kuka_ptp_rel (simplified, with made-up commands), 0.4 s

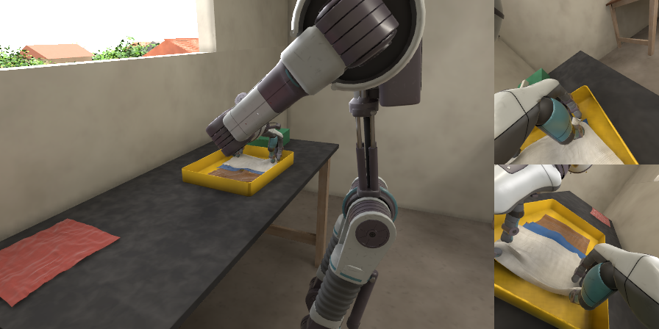R joints 32 71 -45 74 118 -67 -95, 515 -593 42, 0 1 -100, 24 97 0, 18, tips 21 39 153, 30 77 155, 6 77 154. L joints 57 -22 -91 65 64 -52 -21, 322 -548 41, -1 0 -100, 25 97 0, 17, tips 22 -39 154, 30 -77 155, 6 -77 155. Torso joints 570. Base. Camera -4 922 565, 28 -90 -35, -96 -29 -3

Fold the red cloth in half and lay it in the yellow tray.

R: PTP_REL {A1 1.68, A2 2.90, A3 -0.80, A4 2.83, A5 1.35, A6 -0.79, A7 1.92}
R: GRIP(25.9)
R: SET_thumb({thumb_x -0.1, thumb_y -3.6, thumb_z 0.0})
R: SET_index({index_x 0.0, index_y 3.1, index_z 0.0})
R: SET_middle({middle_x 0.0, middle_y 3.2, middle_z 0.0})
L: PTP_REL {A1 1.91, A2 0.19, A3 1.51, A4 3.14, A5 -0.04, A6 -2.56, A7 2.50}
L: GRIP(23.8)
L: SET_thumb({thumb_x 0.0, thumb_y 2.2, thumb_z -0.5})
L: SET_index({index_x 0.0, index_y -2.2, index_z -0.6})
L: SET_middle({middle_x 0.0, middle_y -2.5, middle_z 0.1})
